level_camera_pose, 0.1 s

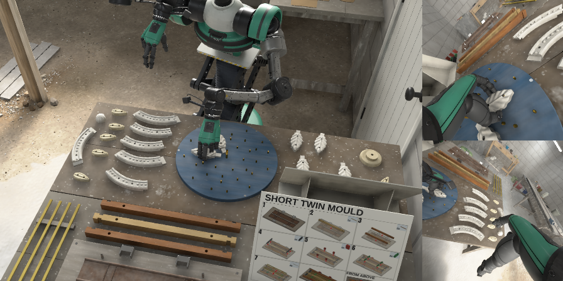R -192 1063 1420, 0 100 0, -48 0 -88, 96, tips 15 -12 123, 23 106 124, 6 106 125, -10 40 66, -21 39 60. L -7 1275 1124, 1 100 -1, 20 1 98, 42, tips 15 -17 124, 24 -74 125, 6 -74 125, -10 -42 56, -22 -42 51. Base. Camera 1309, 1 73 68, 100 -1 0
R452766605500600500452500412096t500500500i500500500m500500500r500500500l500500500 L498819531501600499520501598042t500500500i500500500m500500500r500500500l500500500 B500500500

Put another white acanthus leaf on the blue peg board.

Ri499500500m499500500l501499500 L498819531501600499520501598029t500501500i500501500m500501500l501501501
